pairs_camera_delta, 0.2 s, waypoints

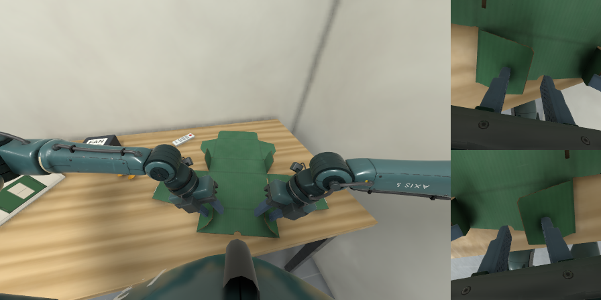R 113 180 422, -44 66 61, 90 37 24, 40. L -37 174 430, 43 71 56, 90 -30 -32, 40. Base. Head 4 40. Camera 473, 0 -76 -65

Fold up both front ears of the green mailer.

R: position x=+23 y=-16 z=-16 rotation rx=-0.5 ry=+5.3 rz=-6.3 | L: position x=-23 y=-17 z=-13 rotation rx=+0.4 ry=-5.5 rz=+6.5 | base forward=+0 left=+0 turn_left=+0.0
